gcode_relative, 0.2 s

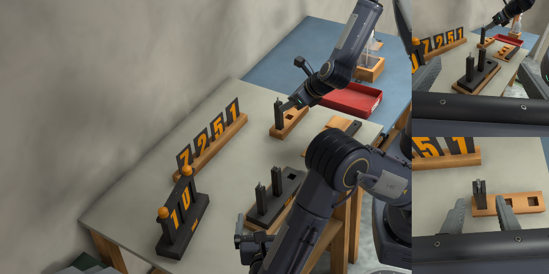R 482 -205 140, 68 -18 -71, -25 -97 0, 42. L 373 333 241, 29 -95 -12, -96 -29 0, 110. Base. Camera 56 1143 1259, 36 -67 -65, -92 -37 -13

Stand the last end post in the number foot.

T1 G91 G1 X15.9 Y-3.8 Z-17.0
